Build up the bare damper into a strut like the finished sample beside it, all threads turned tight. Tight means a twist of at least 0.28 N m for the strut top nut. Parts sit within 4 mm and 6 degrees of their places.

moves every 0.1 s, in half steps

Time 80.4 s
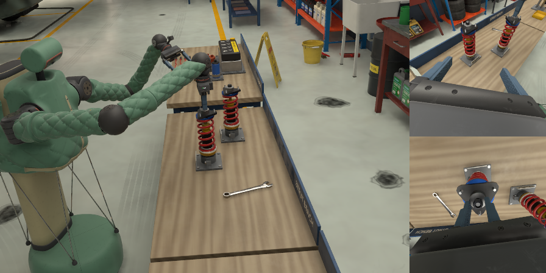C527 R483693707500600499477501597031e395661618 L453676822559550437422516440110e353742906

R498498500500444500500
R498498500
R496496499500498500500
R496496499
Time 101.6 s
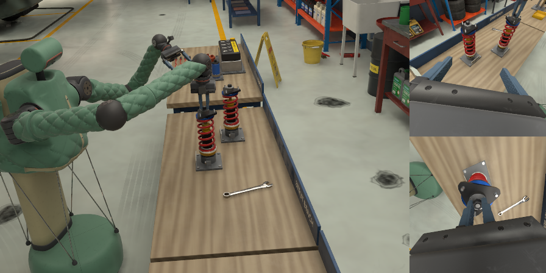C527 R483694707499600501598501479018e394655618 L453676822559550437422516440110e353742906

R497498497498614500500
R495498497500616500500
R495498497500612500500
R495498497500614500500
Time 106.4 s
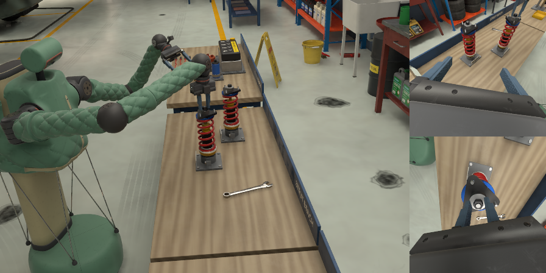C527 R483694707499600500584501554029e395658618 L453676822559550437422516440110e353742906

R498496498500434500500
hold
hold
R496496499500508500500
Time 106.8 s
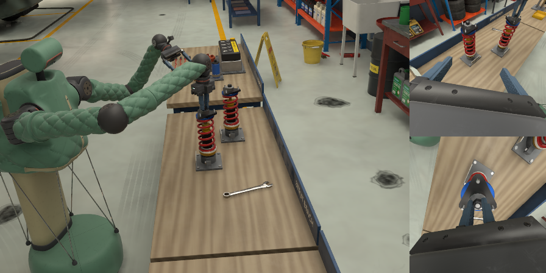C527 R483694707499600500573501569018e395659618 L453676822559550437422516440110e353742906

R496496499500544500500
R496496499500582500500
R496496499500602500500
R496496499500604500500
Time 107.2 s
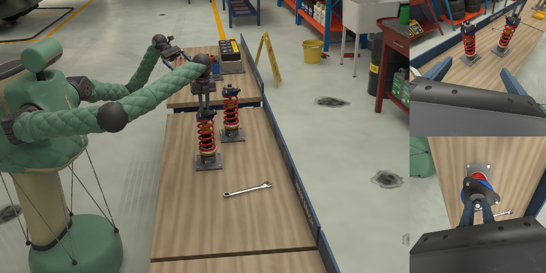C527 R483694707499600500598501518018e394657618 L453676822559550437422516440110e353742906

R496496499500606500500
R496496499500606500500e501486513
R496496499500606500500
R496496499500604500500
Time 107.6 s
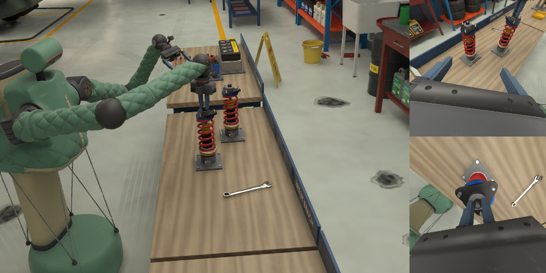C527 R483694707499600501583501444018e393654618 L453676822559550437422516440110e353742906

R496496499500606500500
R496496499498608500500
R496496499498606500500
R496496499500606500500
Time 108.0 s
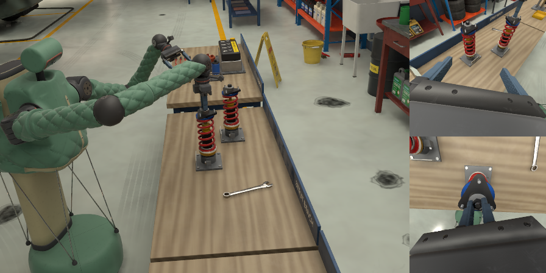C527 R483694707500600501521501402018e392650618 L453676822559550437422516440110e353742906

R496496499500606500500
R496496499500606500500e501480516
R496496499500606500500
R496496499498604500500
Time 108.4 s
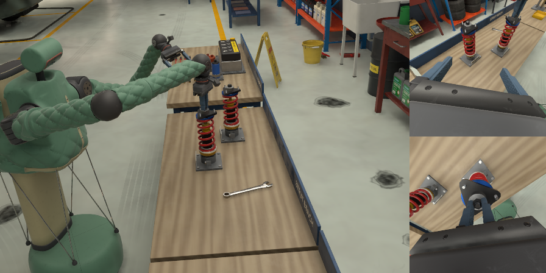C527 R483694707500600501446501416018e391645619 L453676822559550437422516440110e353742906

R496496499498586500500
R496496499500570500500
R496496499500562500500
R496496499500556500500
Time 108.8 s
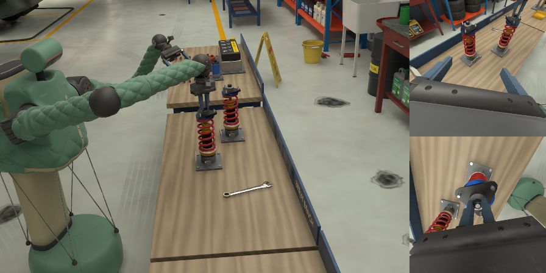C527 R483694707500600500412500453018e390642619 L453676822559550437422516440110e353742906

R496496499500546500500
R496496499500540500500
R496496499500534500500
R496496499500530500500
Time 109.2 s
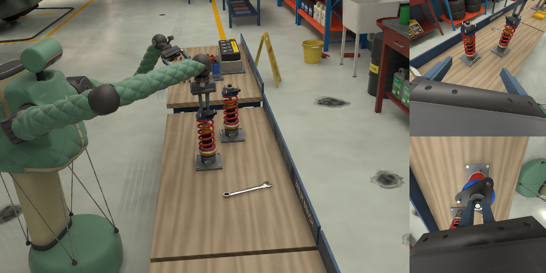C527 R483694707500600500402500479018e389640620 L453676822559550437422516440110e353742906

R496496499500526500500
R496496499500522500500
R496496499500520500500
R496496499500516500500
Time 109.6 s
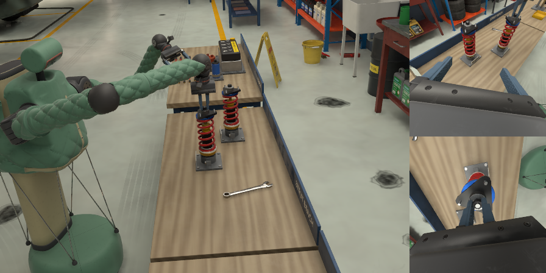C527 R483694707500600500400500493018e389639620 L453676822559550437422516440110e353742906

R497496497500510500500
hold
hold
R497496497500504500516
hold
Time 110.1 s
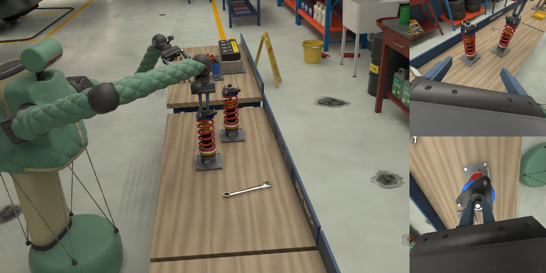C527 R483694707500600500400500496026e389639620 L453676822559550437422516440110e353742906

hold
hold
R498492500
R498480500
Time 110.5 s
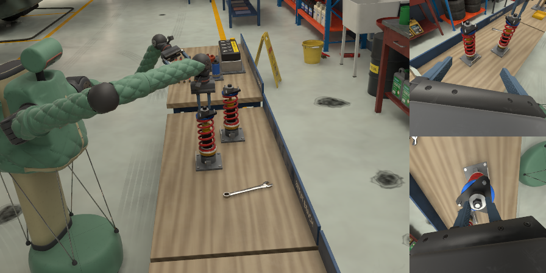C527 R483694707500600500400500497034e389638621 L453676822559550437422516440110e353742906

R497460497
R491438494
R486432489502498492500
R480446479508498483500
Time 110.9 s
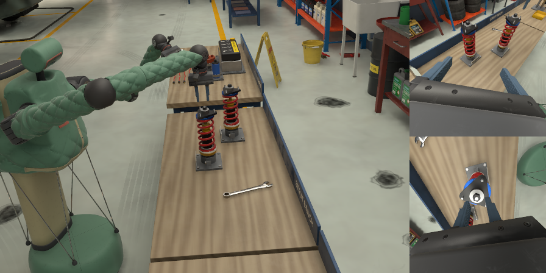C527 R481682706504600501400504496034e386634620 L453676822559550437422516440110e353742906

R472462469513500476500
R465476462518500473500
R461482461520498474500
R459484461522498474500
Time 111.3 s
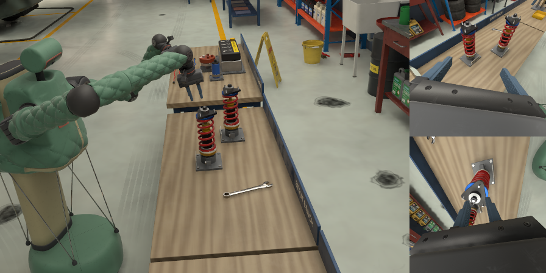C527 R474678698523596513403523497034e376633602 L453676822559550437422517440110e353742906

R459484461524498474500e444524410
R457482462527498477500
R458480465528498482500
R462484465526500483500
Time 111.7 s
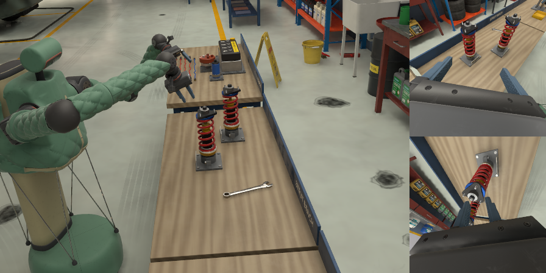C527 R466674691537587531408539502034e362638583 L453676822559550437422516440110e353742906

R469486473521500486500
R477490483516498493500
R488494491509498498500
R495496495504500499500
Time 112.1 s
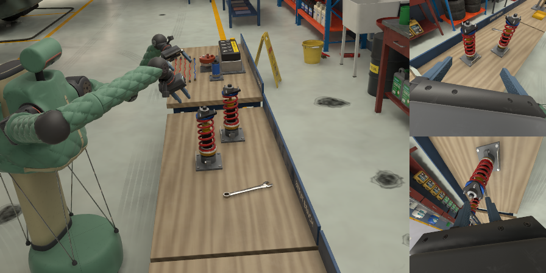C527 R463673688542582540410543506034e355644574 L453676822559550437422516440110e353742906

hold
hold
hold
hold
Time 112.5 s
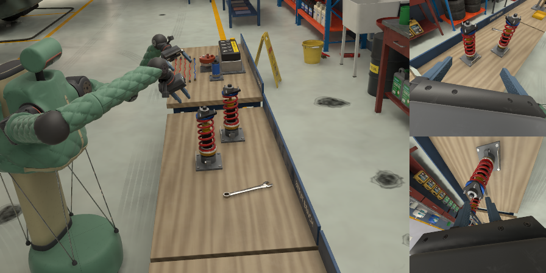C527 R463673687542582540410543506034e354644573 L453676822559550437422516440110e353742906

hold
hold
hold
hold
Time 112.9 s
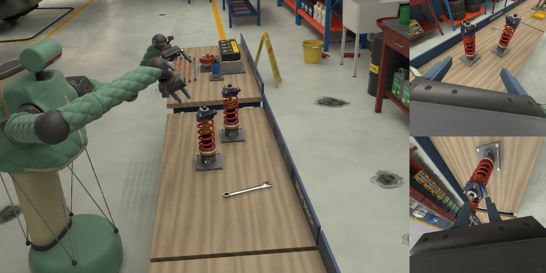C527 R463673687542582540410543506034e354644573 L453676822559550437422516440110e353742906

done
